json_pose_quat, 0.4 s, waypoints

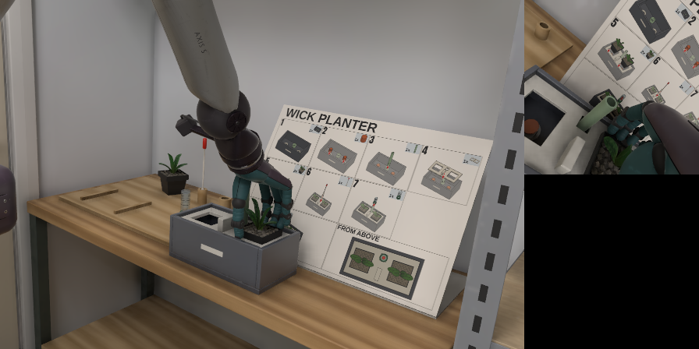R 469 -273 89, 0 0 -100, 97 -25 0, 63, tips 15 8 124, 21 86 125, 4 86 125, -13 86 122, -27 84 111. Base. Camera -313 -588 410, 90 35 -26, 38 -92 7
{"arm": {"position": [0.469, -0.273, 0.089], "rotation": [0.001, 0.789, 0.614, 0.002], "gripper": 0.063, "thumb": [0.015, 0.008, 0.124], "index": [0.021, 0.086, 0.125], "middle": [0.004, 0.086, 0.125], "ring": [-0.013, 0.086, 0.122], "little": [-0.027, 0.084, 0.111]}, "base": [0.000, 0.000, 0.000]}

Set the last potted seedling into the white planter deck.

{"arm": {"position": [0.479, -0.261, 0.150], "rotation": [0.000, 0.761, 0.648, 0.002], "middle": [0.004, 0.087, 0.125], "ring": [-0.013, 0.087, 0.122], "little": [-0.028, 0.087, 0.109]}}
